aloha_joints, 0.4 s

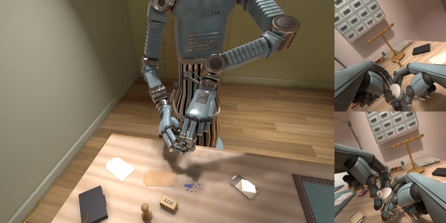R joints -3 15 -4 101 -152 23 -128, 541 -176 100, 39 77 -51, 89 -45 1, 38, tips 17 64 128, 27 119 128, 7 119 127, -10 64 58, -22 62 51. L joints 71 20 -81 86 25 -51 72, 547 -168 136, -4 -5 -100, -87 50 1, 42, tips 18 -61 128, 25 -120 128, 7 -118 127, -9 -64 58, -22 -62 51. Torso joints 431. Camera 1008 -287 591, -80 8 -60, 13 99 -5
[1.235, 0.356, -1.411, 1.495, 0.444, -0.896, 1.262, 0.39, 0.018, -0.061, 0.128, 0.025, -0.120, 0.128, 0.007, -0.118, 0.127, -0.009, -0.064, 0.058, -0.022, -0.062, 0.051, -0.048, 0.265, -0.063, 1.761, -2.654, 0.403, -2.236, 0.35, 0.017, 0.064, 0.128, 0.027, 0.119, 0.128, 0.007, 0.119, 0.127, -0.010, 0.064, 0.058, -0.022, 0.062, 0.051, 0.431]

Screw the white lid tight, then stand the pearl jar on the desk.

[1.269, 0.414, -1.465, 1.463, 0.568, -0.657, 1.070, 0.25, 0.018, -0.085, 0.123, 0.024, -0.104, 0.125, 0.007, -0.107, 0.125, -0.010, -0.065, 0.058, -0.021, -0.062, 0.052, -0.048, 0.282, -0.072, 1.763, -2.636, 0.401, -2.236, 0.21, 0.019, 0.089, 0.122, 0.024, 0.099, 0.125, 0.006, 0.100, 0.123, -0.010, 0.064, 0.058, -0.021, 0.062, 0.051, 0.431]
